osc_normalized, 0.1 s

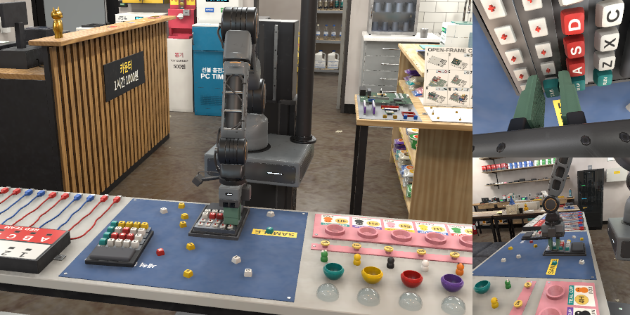R 420 58 40, 0 0 -100, -100 -9 0, 20. Base. Camera 1700 434 651, -91 -26 -31, -28 96 0

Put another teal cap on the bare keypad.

[0.001, 0.000, 0.022, 0.000, 0.000, 0.000, 0.57, 0.000, 0.000, 0.000]
